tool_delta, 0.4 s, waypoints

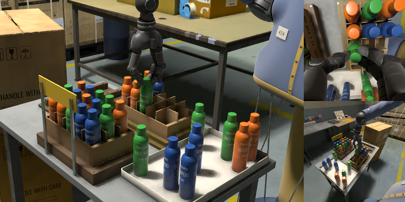R -4 507 1333, 2 100 1, 82 -2 57, 15, tips 0 -20 176, 15 18 178, -15 18 178. Base. Camera 706, 1 40 91, 100 -3 0

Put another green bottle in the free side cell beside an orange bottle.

R500500525500500500485t500509497i500493498m500493498 B500500500
